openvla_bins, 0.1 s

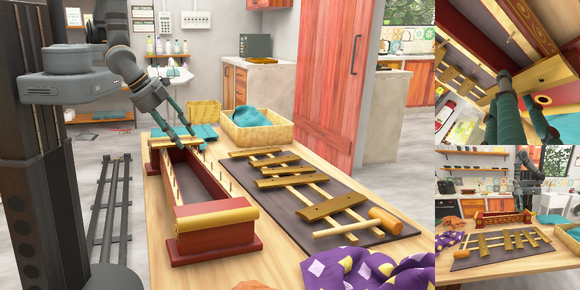R -107 -21 1038, 54 73 42, -80 59 -1, 50. Base. Camera 440, 0 -95 -32

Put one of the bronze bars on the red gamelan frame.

127 130 129 128 128 128 76 128 128 128
